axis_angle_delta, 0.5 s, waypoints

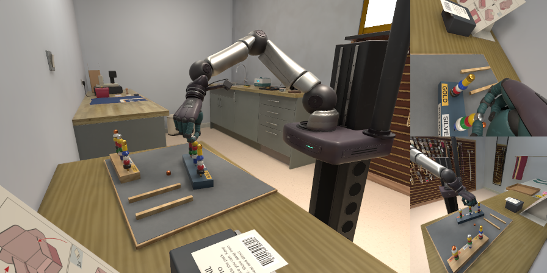R 557 30 115, -1 -1 -100, 61 79 -1, 3, tips 17 33 106, 18 58 108, 7 45 64, -10 42 58, -22 41 52. Base. Camera 704 667 334, -27 -92 -30, -96 29 -2

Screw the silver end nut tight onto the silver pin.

position: -0.2 -0.3 0.0; rotation: 0.00 -0.01 -1.00 46.4; gripper: 0.0; thumb: 0.1 0.2 -0.1; index: 0.1 -0.5 -0.2; middle: 0.0 0.0 0.0; ring: 0.0 0.0 0.0; little: 0.0 0.0 0.0
base: 0.0 0.0 0.0
